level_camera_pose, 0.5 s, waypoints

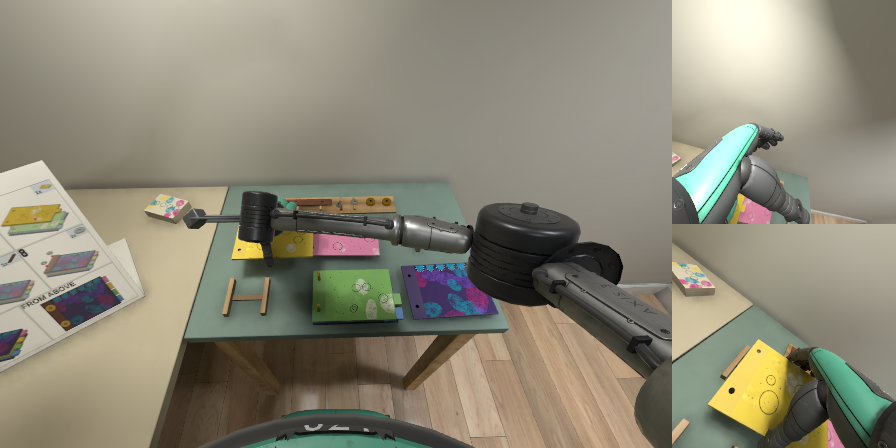R -138 497 377, -4 100 3, -4 -3 100, 96, tips 15 -16 121, 21 111 121, 4 108 125, -13 110 120, -28 102 103. L -59 36 367, 82 51 24, 36 -14 -92, 96, tips 15 12 123, 21 -106 124, 4 -106 125, -13 -107 122, -28 -104 102. Base. Head 0 48. Camera 566, 0 77 64, 100 0 0
R465624344496600503496497600096t500500500i500500500m500500500r500500500l500500500 L485509342582551524536486408096t500500500i500500500m500500500r500500500l500500500 B500500500 E500500

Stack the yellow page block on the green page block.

R493625329495600503496497600095t499514503i500492503m501492501r500497501 E499500
